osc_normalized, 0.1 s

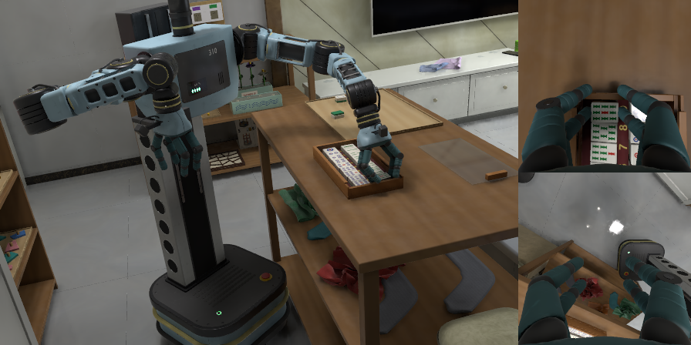R 373 -330 188, 0 0 -100, -100 -1 0, 56, tips 19 -36 131, 19 36 131, -19 36 131, -19 -36 131. L 649 101 42, 40 -18 -90, -57 -82 -9, 33, tips 18 25 131, 19 -24 131, -19 -25 131, -19 26 131. Base. Camera 1272 -963 648, -65 64 -42, 73 67 -11

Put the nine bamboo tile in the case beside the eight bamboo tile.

[0.000, 0.000, 0.000, 0.000, 0.000, 0.000, 0.00, 0.000, 0.000, 0.000, 0.000, 0.000, 0.000, 0.000, 0.000, 0.000, 0.000, 0.000, 0.000, -0.002, -0.005, 0.002, 0.000, 0.000, 0.000, -0.04, 0.000, 0.006, 0.000, 0.000, 0.000, 0.000, 0.000, -0.019, 0.000, 0.000, 0.019, 0.000, 0.000, 0.000, 0.000]
